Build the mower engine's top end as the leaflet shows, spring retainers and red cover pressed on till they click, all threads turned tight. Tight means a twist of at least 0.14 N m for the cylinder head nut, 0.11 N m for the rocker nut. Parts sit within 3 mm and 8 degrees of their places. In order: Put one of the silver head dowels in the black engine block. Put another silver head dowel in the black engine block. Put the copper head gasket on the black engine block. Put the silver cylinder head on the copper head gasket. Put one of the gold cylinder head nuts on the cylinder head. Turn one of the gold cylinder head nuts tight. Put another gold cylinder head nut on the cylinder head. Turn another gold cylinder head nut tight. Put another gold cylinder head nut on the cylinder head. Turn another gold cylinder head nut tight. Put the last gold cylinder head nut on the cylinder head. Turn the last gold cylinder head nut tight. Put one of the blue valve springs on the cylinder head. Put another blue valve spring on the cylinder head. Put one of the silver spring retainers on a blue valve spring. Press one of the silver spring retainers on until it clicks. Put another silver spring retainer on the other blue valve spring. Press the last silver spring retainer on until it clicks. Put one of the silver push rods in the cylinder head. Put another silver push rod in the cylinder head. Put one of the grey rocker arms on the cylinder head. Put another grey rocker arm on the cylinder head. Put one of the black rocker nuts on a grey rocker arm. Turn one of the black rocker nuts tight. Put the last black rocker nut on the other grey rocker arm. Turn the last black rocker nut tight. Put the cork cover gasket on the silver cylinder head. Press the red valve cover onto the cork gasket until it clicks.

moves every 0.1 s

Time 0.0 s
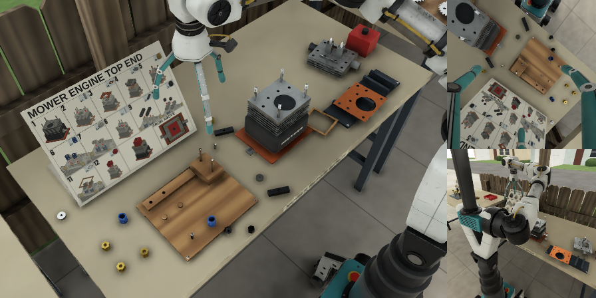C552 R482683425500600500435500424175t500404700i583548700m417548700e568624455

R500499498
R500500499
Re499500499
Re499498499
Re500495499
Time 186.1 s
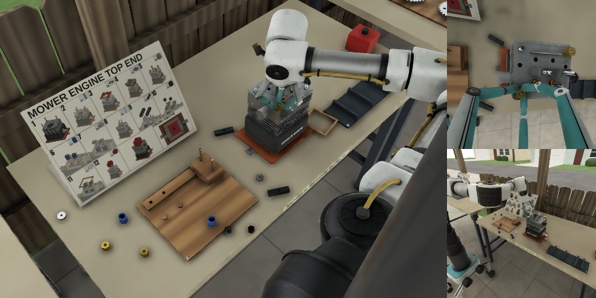C552 R536711448507597524596487524012t500486697i510501699m492510699e607633380

Ri468498487m519473487
Rt500515495i468499487m519472487
Rt500511496i479494491m518484491
Rt500504499i492500498m505493498
Rt500499500i501500500m500501500
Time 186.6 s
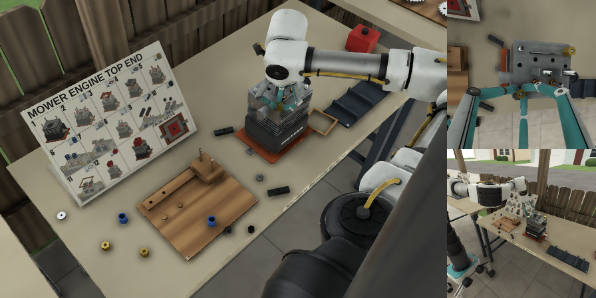C552 R536711448507597524596487524014t500486697i511501699m491511699e607633380

Rt500499500i501501500m499500500
Rt500498500i501501499m498500500
Rt500498500i500501499m498500500
Rt500496500i501502499m497500499
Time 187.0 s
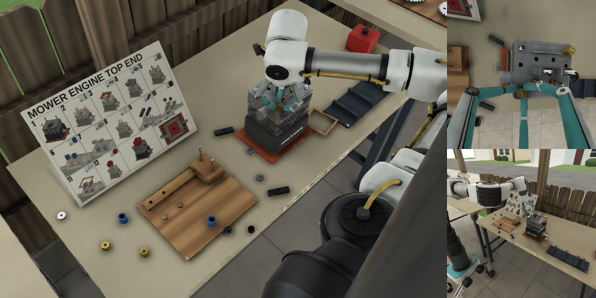C552 R536711448507597524596487524019t500483697i514503699m489513700e607633380

Rt500498500m497500499
Rt500501500m498500500
Rt500503500
hold
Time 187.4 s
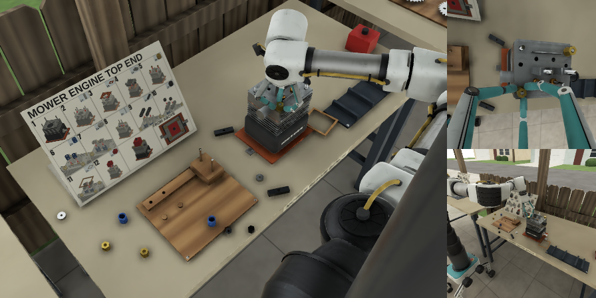C552 R536711447507597524596487524021t500484697i515504699m487513699e607633379

R500496498503500499500
R500493497505500499500
R500493497
R500494497503500499500
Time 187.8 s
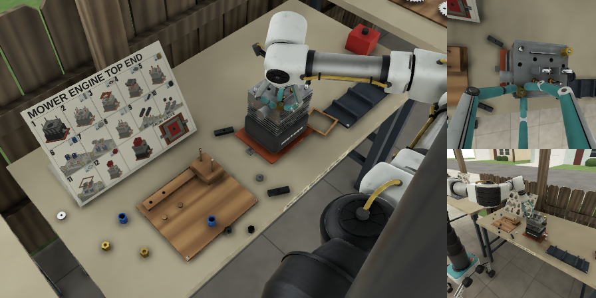C552 R536710447508596527596485524020t500484698i515504699m487513699e608633379

hold
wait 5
R501499498
hold
hold
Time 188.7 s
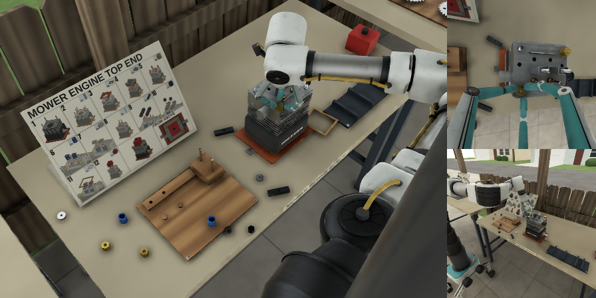C552 R536709447508596528596485524021t500484698i515504699m487513699e608633379

R500499499498483495500
R500500499497466490500e500502501
R500502499496452486500t500501499
R500505499495449485500t500496502i497503501m500495500
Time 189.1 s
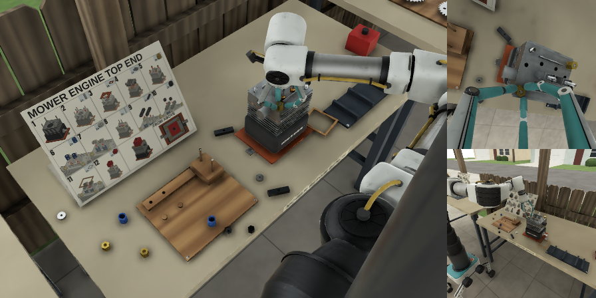C552 R536710448509596528581477554021t500484697i515504699m487513699e608633379

R500504499494461490500i495502501m502494500
R500502499494477495500t500495502
R500500499495490499500i500501500m504497500
Rt500501500i498499499m500499500
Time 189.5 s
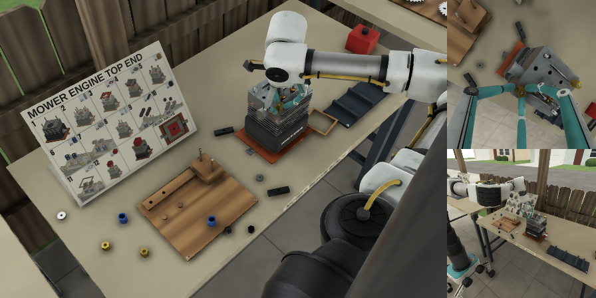C552 R536711447508597524562476575021t500479700i513508700m488507700e607633379

Rt500507498i491495497m507496497
Rt500515496i481489493m516490493
Rt500521493i473484487m525485488
Rt500520493i472483486m526485487
R500498499500502500500t500519493
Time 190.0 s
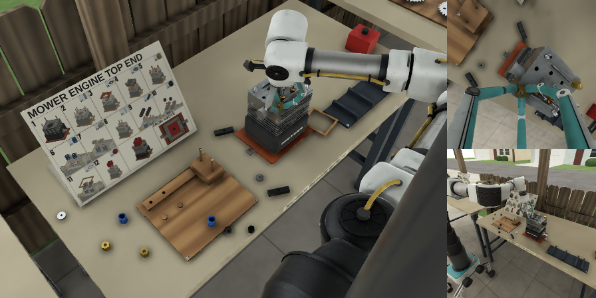C552 R536711447507597523562477575015t500484698i511507699m490507699e607633379

R500498499501509502500
R500498499502517504500
R500498499503524506500i472484486
R500498499503527506500
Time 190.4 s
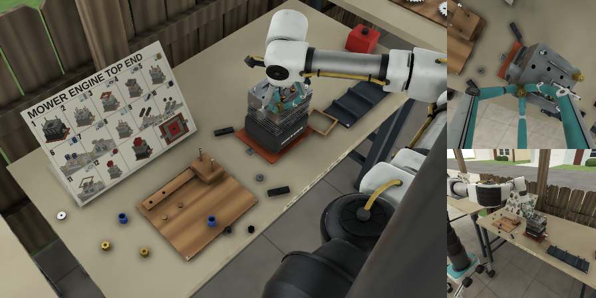C552 R536711447507597523575479563014t500484698i512505699m491508699e607633379

R500498499503528507500i471486486m524483488
R499498499503528507500
R499498498503529507500t500516495i469489486m523480488
R499498498503528506500i468491486m521479488
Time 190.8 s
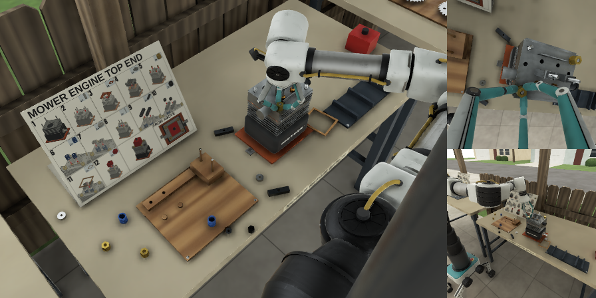C552 R536711447507597524591484538013t500486697i513502699m493509698e607633379

R499498499502521505500i467493486
Rt500516494i466495486m518476488
hold
Ri469498487m519474487
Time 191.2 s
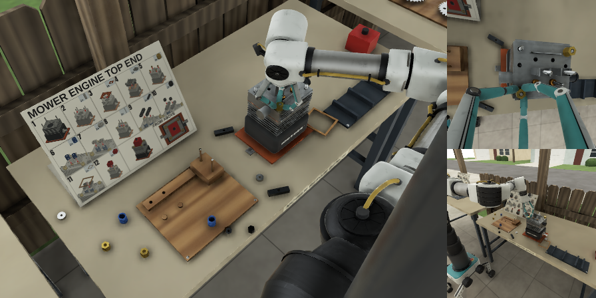C552 R536711448507597524596487524012t500486697i510500699m492510699e607633380

R500498496
Ri468500487m519472487
Rt500511496i479494491m517484491
Rt500504499i492500498m505492498
Rt500499500i501500500m499500500
Rt500499500i501501500m499500500
Rt500498500m498500500
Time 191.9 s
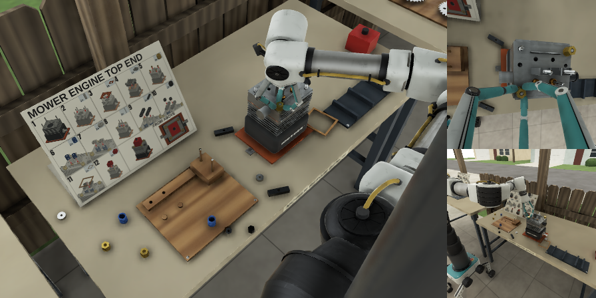C552 R536711448507597524596487524017t500485697i513501699m491512699e607633379

Rt500498500i500502499m498500500
Rt500497500i501502499m497501500
hold
Rt500501500
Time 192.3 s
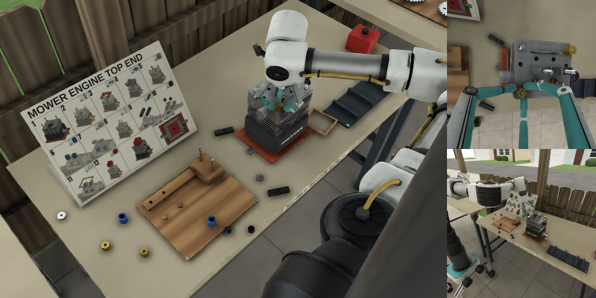C552 R536711447507597524596487524022t500482697i516503699m488513699e607633379

Rt500503500i499501500
hold
R500495498502500499500t500502500
R500492497504500498500
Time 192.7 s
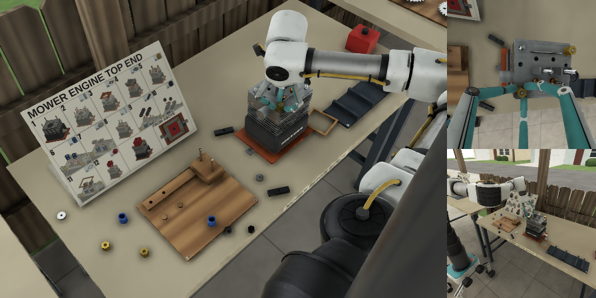C552 R536711447507597524596487524021t500484698i515503699m487513699e607633379

R500492497505500499500i498501500
Rt500502499
Ri499500500
Ri500499500
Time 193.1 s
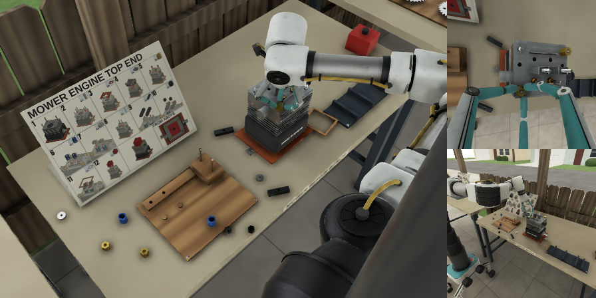C552 R536710447508596528596485523019t500485697i514504699m487513699e608633379

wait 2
Rt500498500i504503500m495501500
Rt500495501i506506500m494500500
Rt500493502i505507500m494499500
hold
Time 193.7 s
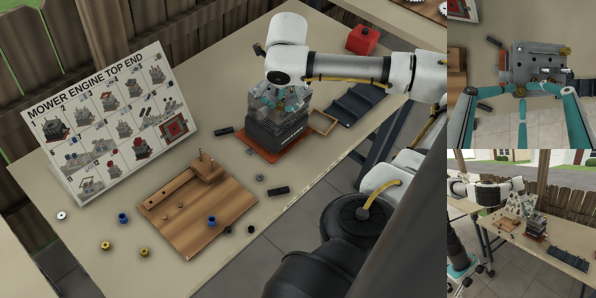C552 R536710447508596528596485523030t500480698i519509699m482513699e608633379

Rm499499500
R500496499
R500495499499488496500e499504502
R500495499497466489500
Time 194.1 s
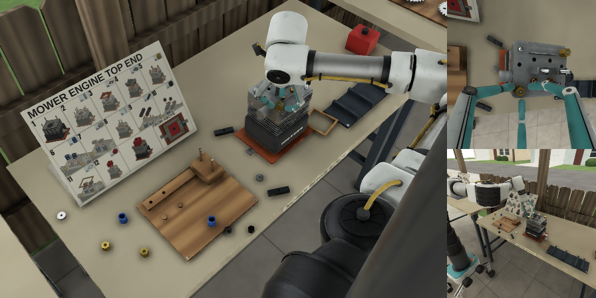C552 R536709447508596528594484528033t500477699i520511699m481512699e608633379

R500497498495444483500
R500498498494431480500
R500498498493425478500t500501500i499500500m501498500
R500498498493423478500t500505499i493497498m507495498
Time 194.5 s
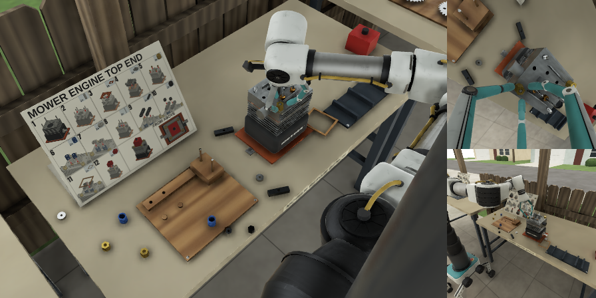C552 R536709447509596528548471583031t500478699i519511699m481511699e608633379

R500499498493424478500t500501500i499500500m501499500
R499501499493426479500t500505499i494497499m506496498
R500502498494440482500t500498501i503502502m497502501
R500501499497461488500i502501501
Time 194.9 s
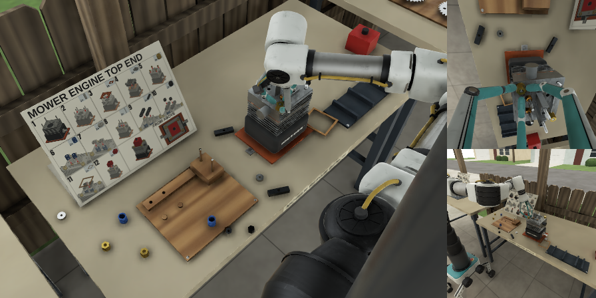C552 R536709447508596528474475593025t500481699i516509699m485509698e608632379

hold
hold
hold
hold
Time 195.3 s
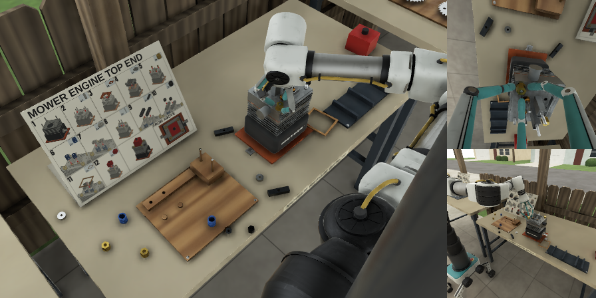C552 R536709448509596528463477590029t500479699i518510699m482511699e608632379

hold
R500502498e500493500
R500505498499499500500
R500505499497499501500
R500503499495499501500t500503500i498499500m502499500
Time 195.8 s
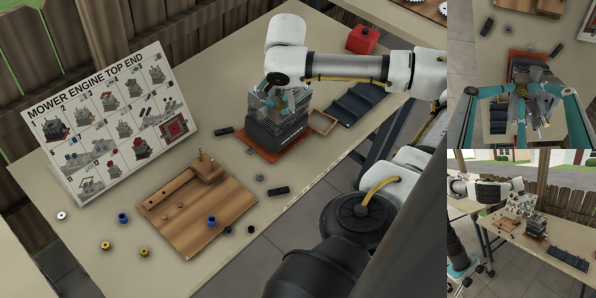C552 R536711447509596527462478590029t500479699i518510699m482511699e608631379

Rt500508500i493496500m506496500
R500500499497500501500t500511500i490494500m509495501
Rt500505500i496498500m508495500
Rt500501500m501500500
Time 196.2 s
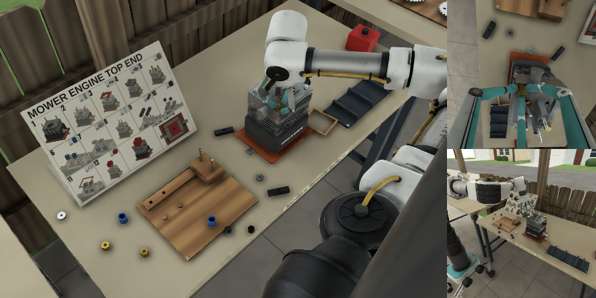C552 R536711447508597523462481591017t500485700i513508700m488508700e607631380

Rt500507497i492495496m507496496
Rt500514494i482489492m516491492
Rt500522491i473484488m525485488
Rt500524491i472484487m526485488
Ri473484487m525485488
Rt500523491
Ri473483487
hold
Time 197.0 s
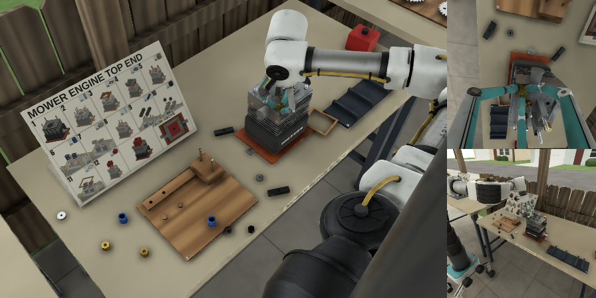C552 R536711447508597523462482591015t500485699i512507699m489506699e607631380

hold
Rm525484488
Ri474483487
hold
hold
hold
hold
hold
Rm524484488
hold
hold
hold
Ri474483487
hold
hold
hold
Ri474482487
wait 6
Ri475482487m524484488
hold
hold
hold
Ri475482488
hold
hold
hold
Rm524484488
hold
hold
hold
hold
hold
R499498499501502501500
R499498499502509502500
R499498499502518505500
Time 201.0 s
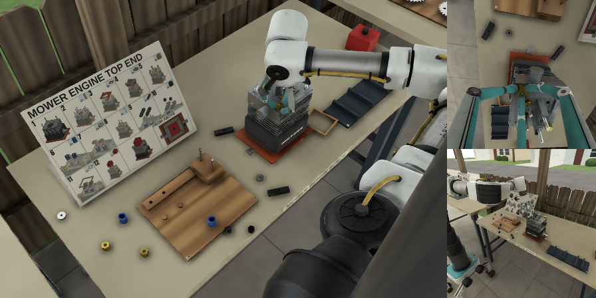C552 R536711447508597523466481592016t500484699i513506699m490506699e607631380

R499498499503525506500m523484488
R499498499503529508500i473483487m521483489
R497499498503531508500i471485487m518482490
R496499498503530508500i469487486m515481490
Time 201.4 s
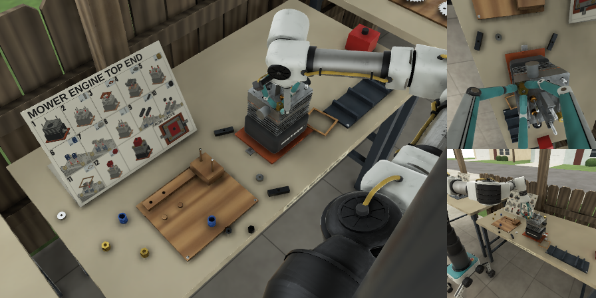C552 R538711447508597523496477597017t500484699i519502700m495508698e607631380

R495499498503522506500i466489487m512480491
R494499499502513504500t501524491i464491486m510479491
Ri464489486m519489490
hold
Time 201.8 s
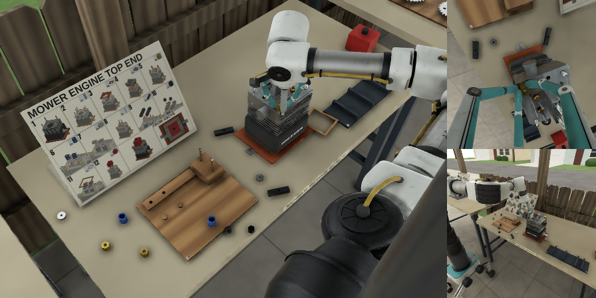C552 R538711446509597523510476597015t500485698i520504700m498494694e607630379

R494498503501502502500m515499494
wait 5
R494498503
hold
hold
Ri465486486m514498494
Rt500518494i470489489m509500496
Rt500505498i485498495m495508502
Rt500492500i499506499m482516505
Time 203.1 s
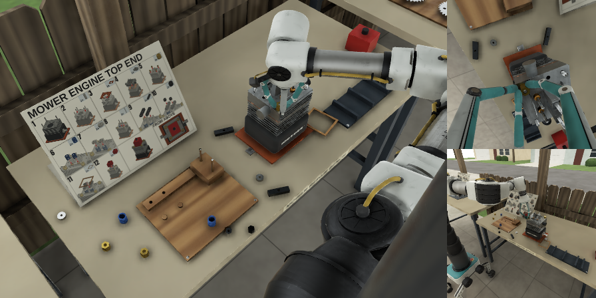C552 R537711446508597523511476597016t500484699i520504700m497494694e607630379

Rt500489501i503508500m479518506
Rt500490501i504510500m479519506
Ri504505501m491509502
Rm499503500
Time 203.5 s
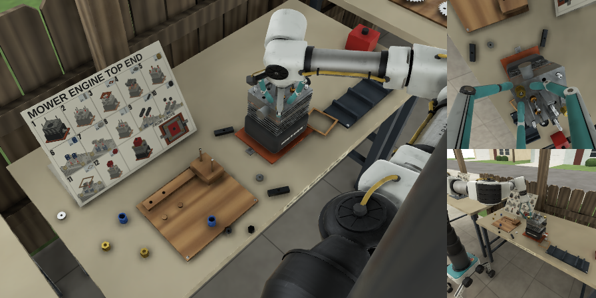C552 R536711448507597523512476596042t500473700i522514700m475514700e607631380

Ri500499500m503500500
R500497498
R500494498m502499500
R500488498t500501500
R500483498t500502500
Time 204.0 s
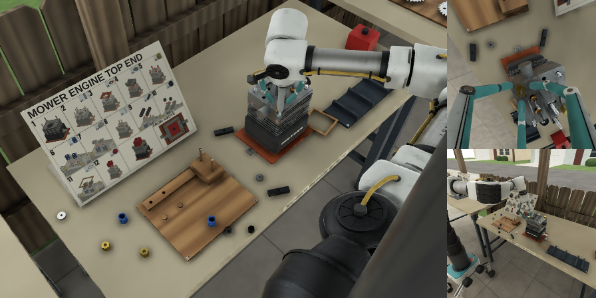C552 R536710448507597524512476596040t500473700i522513700m478513700e607630380

R500484498
R500488498
hold
hold
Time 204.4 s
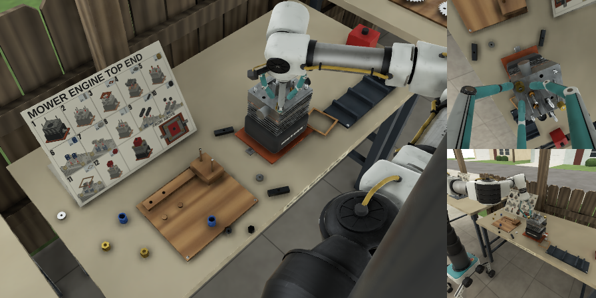C552 R536706447507597524512476596039t500474700i522513700m478513700e608630379

hold
hold
R491497492499494499500
R479497485498487497500t500503500i497498500m503498500
R462503473496477495500t500504499i495497499m505496499
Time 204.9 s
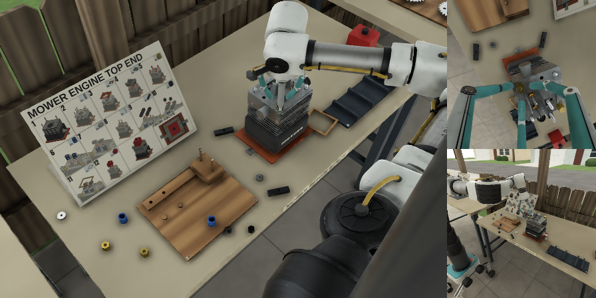C552 R534706446507597523507476597037t500475700i522512700m478513700e607630380

R448511464495468494500t500502500i498499500m502498500
R439518458494462493500
R435522455494459493500m499501500
R434523454494459493500
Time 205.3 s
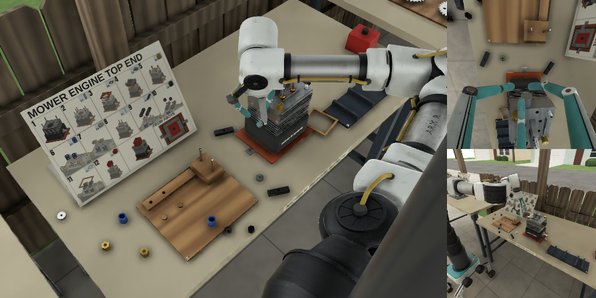C552 R517711434506598520470483594032t500477700i519511700m481511700e598634387

R434524454494458494500e456518527
R434524454493458494500
R434523454494458494500
R434523454494458495500
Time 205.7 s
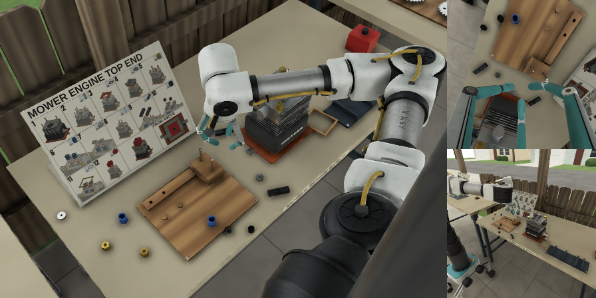C552 R497718420505599516431492572032t500477700i519511700m481511699e583641395

R434524454494458496500
R434524454494458496500
R434524454494458497500e441521513
R434524453495457497500e438520510
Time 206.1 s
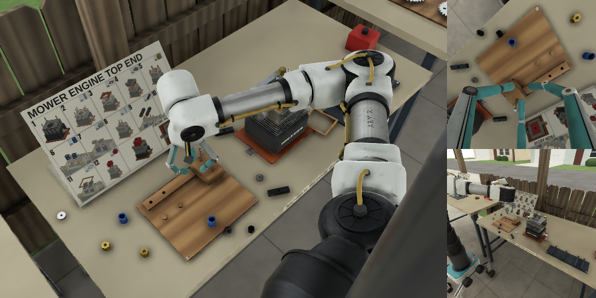C552 R476726406504599511406500535032t500477700i519511700m481511699e564648401

R434523454495457498500e438517507
R434523453495457498500
R434523454495458498500
R434524454495458499500
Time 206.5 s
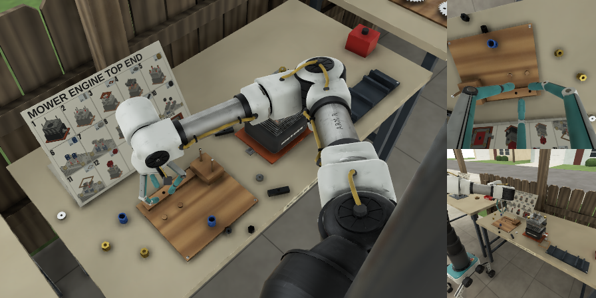C552 R455734392503600507401503489032t500477700i519511700m481511699e543653403

R434524454495457500500
R435524454496457500500
R436523454496458501500e436514484
R441521458497462501500e442510483
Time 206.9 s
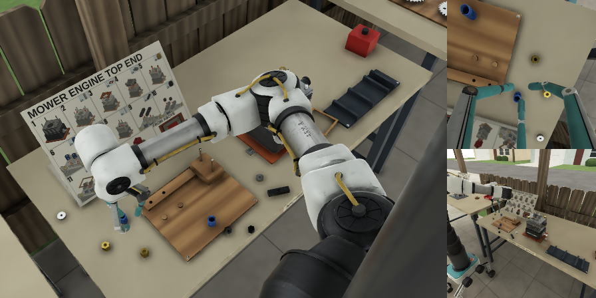C552 R435742378502600503416503446032t500477700i519511700m481511699e522659399

R450517465497468501500
R467511476498478501500
hold
hold
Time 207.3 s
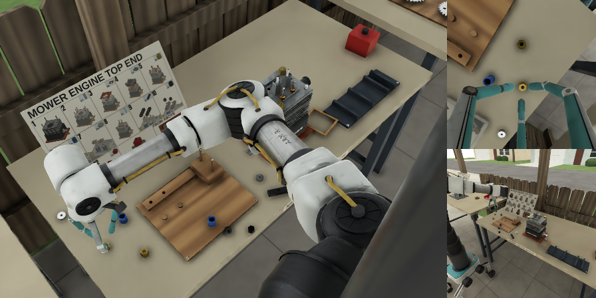C552 R422747369501600500434501425032t500477700i519511700m481511699e509661395

hold
hold
hold
R499506499500490500500
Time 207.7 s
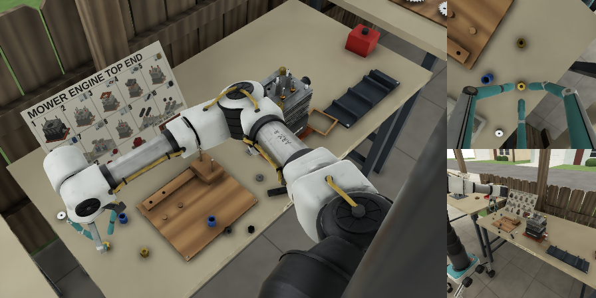C552 R422747368500600500435500424032t500477700i519511700m481511699e509661395

R499512499500480500500
R498519499500471500500
R498521500500470501500
R499522500501477501500
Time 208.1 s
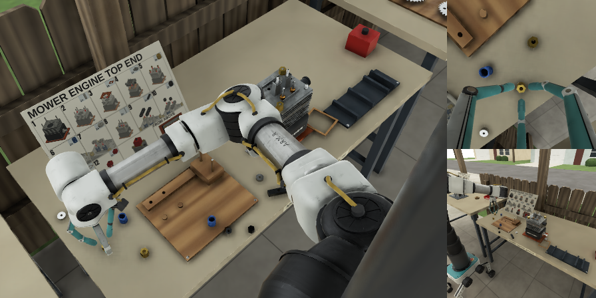C552 R421753369500600500459500409032t500477700i519511700m481511699e508662394

R500520500
R500514499
R500508498500498500500t500503500i497499500m502499500
Rt500508500i493496500m507496500
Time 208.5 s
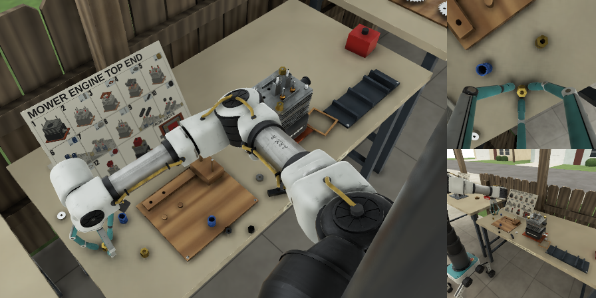C552 R421757369500600500466500406030t500479700i518511700m481511699e508665393

Rt500501500i498499500m501499500
Rt500505498i493496498m507496498
Rt500502500i498499500m502499500
Rt500504500i496498500m503498500
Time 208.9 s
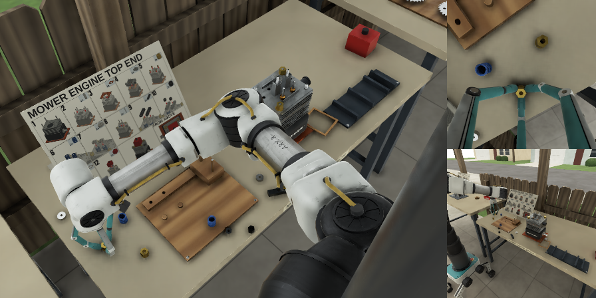C552 R421758369500600500466500406018t500484699i513508699m487507699e508665393

Rt500502501i498498501m502499501
Rt500504500m503498500
Rt500504499i495497498m504498499
Rt500508497i490494495m509495496
R500497499i489494495m510494496
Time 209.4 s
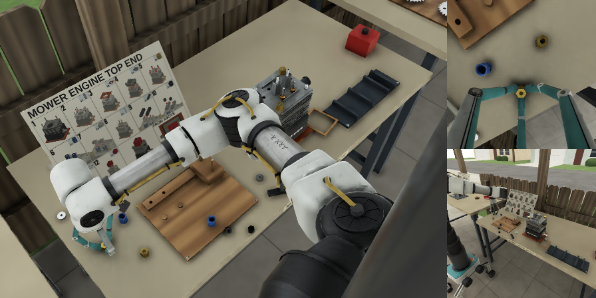C552 R421758369500600500466500406015t500486699i511507699m488507699e508665393

R500488499m510494496
R500479499t500507497i490494496m510494496
R500479499t500508497
Ri489493496m511494496
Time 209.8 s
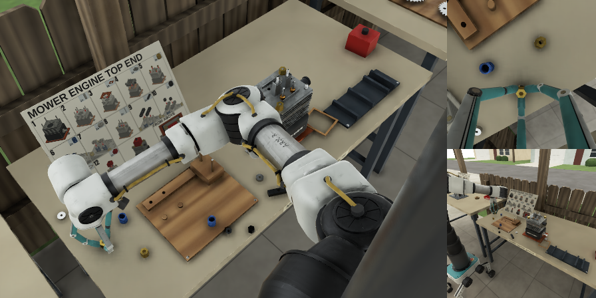C552 R421753369500600500466500406014t500486698i511507699m488507699e508663394

hold
Rm511493495
Ri488493495m512493495
Rt500509497
